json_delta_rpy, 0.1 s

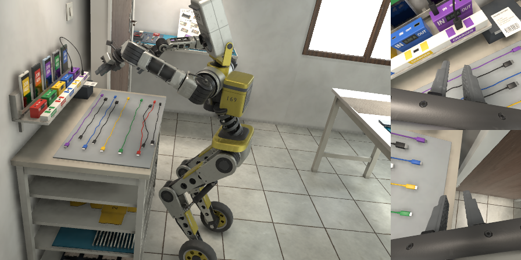R 571 -257 154, 58 11 -80, 58 -75 31, 26. L 615 80 213, 68 13 -72, -23 -90 -38, 22. Base. Camera -329 1518 792, 25 -86 -45, -93 -33 13

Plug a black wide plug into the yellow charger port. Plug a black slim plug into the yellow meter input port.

{"right": {"position": {"x": 2.4, "y": 1.1, "z": -4.6}, "rotation": {"roll": -1.8, "pitch": 2.1, "yaw": 2.1}}, "left": {"position": {"x": -4.8, "y": 6.1, "z": -7.7}, "rotation": {"roll": 2.1, "pitch": 2.6, "yaw": -2.3}}}
